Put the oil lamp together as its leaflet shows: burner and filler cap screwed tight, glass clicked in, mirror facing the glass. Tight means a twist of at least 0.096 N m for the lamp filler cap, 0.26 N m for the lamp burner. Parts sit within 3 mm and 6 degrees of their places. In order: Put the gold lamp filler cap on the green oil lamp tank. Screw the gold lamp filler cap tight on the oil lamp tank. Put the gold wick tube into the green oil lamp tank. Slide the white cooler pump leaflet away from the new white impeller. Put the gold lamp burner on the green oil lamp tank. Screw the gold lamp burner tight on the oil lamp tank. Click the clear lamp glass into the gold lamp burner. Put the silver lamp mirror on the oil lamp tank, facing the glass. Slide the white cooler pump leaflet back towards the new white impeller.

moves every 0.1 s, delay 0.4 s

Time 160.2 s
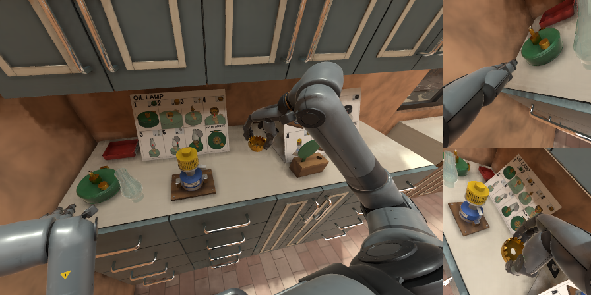C541 R531573340500600500434500575050t516514623i527580625m506581625r486543557e603587289 L400613283495600502585505447029t558397574i534355595m506347601r478356597e442624203 E483541

L513472530504512512500
L515470531505513513500
L515469530505513514500e491498525
L516468528505512514500e498498527
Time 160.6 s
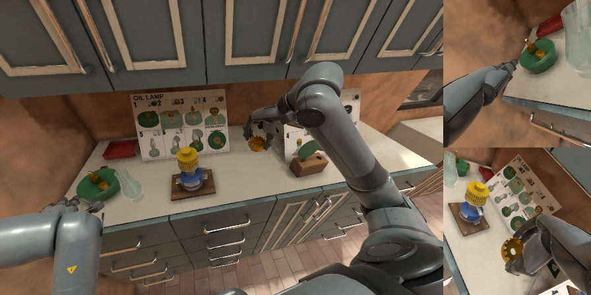C541 R531573340500600500434500575050t516514624i527580625m506580625r486543557e603587289 L402607289488599506580513441029t558397574i534355595m506347601r478356597e439624206 E483541

L518467527505512514500
L519467524505511515500
L519467522505511515500
L521468521505510515500
